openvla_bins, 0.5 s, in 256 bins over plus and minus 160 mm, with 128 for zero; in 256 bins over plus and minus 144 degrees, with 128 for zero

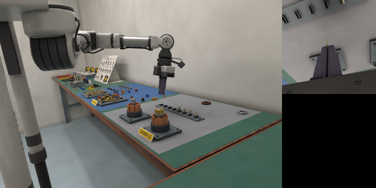R 96 -10 887, -8 98 15, 43 17 -89, 1. Base. Camera 305, -8 -97 -23

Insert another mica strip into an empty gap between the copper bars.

27 114 102 131 141 124 0 128 128 128
